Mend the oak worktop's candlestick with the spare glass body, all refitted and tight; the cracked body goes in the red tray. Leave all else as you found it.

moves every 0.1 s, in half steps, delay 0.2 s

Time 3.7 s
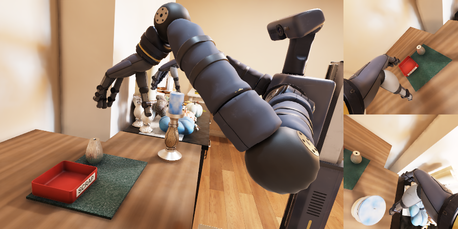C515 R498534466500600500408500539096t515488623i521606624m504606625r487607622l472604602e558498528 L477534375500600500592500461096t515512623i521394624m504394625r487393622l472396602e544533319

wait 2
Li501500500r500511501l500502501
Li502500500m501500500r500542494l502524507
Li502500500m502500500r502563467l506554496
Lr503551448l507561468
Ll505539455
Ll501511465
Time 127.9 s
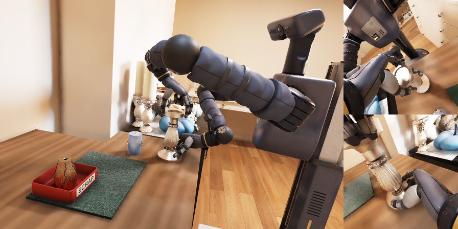C515 R511595449427556462453500588042t518508625i517585626m506544567r490542560l478540554e549540516 L509553448500600500400500506077t515499625i524407625m507407626r490459562l479460555e507500380

L500500498502394500500
L500500500502394500500e538502414
L500500502500396500500
Rt495506500m500500499r500500499 L500500502500400500500
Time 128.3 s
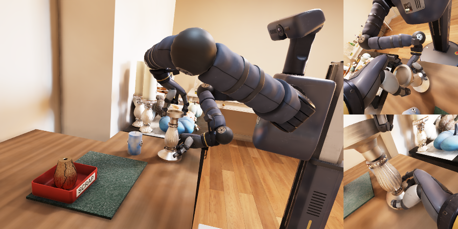C515 R511595449427556461453500588042t518508625i517585626m506544567r490542560l478540554e549540516 L510553448499600500426499433077t515499625i524407625m507407626r490460566l478461559e513498361

Rl500501500 L500500502502408500500e547454463
L500500502502416500500
Ri498494500 L500498500500424500500e546426503
Rt495506500 L500500502500430500500
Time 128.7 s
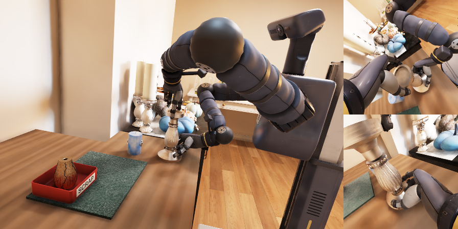C515 R511595449427556461453500588041t518508625i517585626m506544566r490542559l478540553e549540516 L510553448499600500490500400077t515499625i524407625m507407626r490460566l478461559e522493349

Rt495507500i499493500m500501499r500501499l501500499 L498500502500434500500e538428531
L498500500500434498500e520456527
L498500500500430498500e496484526
L498502502500426500500e478500531
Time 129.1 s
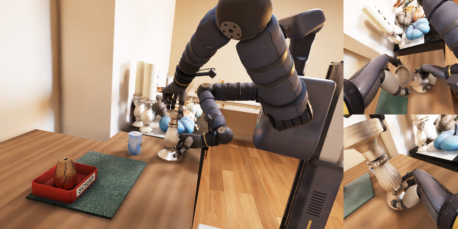C515 R511595449427556461453500588041t518508625i517585626m506544566r490542559l478541553e549540516 L510553448499600500542500409077t515499625i524407625m507407626r490460566l478461559e531478352

L498502502500418500500e465506546
L498500502500406500500e467492572
Rm500499501l500500501 L496500502500398500500
Rr500499501 L498500504500394500500
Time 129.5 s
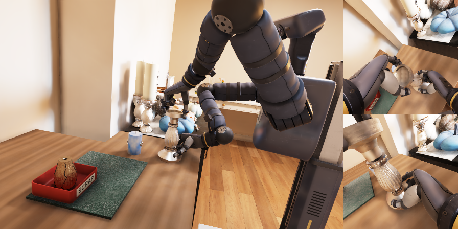C515 R511595449427556461453500588042t518508625i517585626m506545565r490542558l479541553e549539516 L510553448500600500588500452077t515499625i524407625m507407626r490460566l478461559e526476363

L500500504498394500500e512458621
L498502500498394500500
L498502500500404500500t500496500i500506500m500505500
L498502500500422500500e506492567
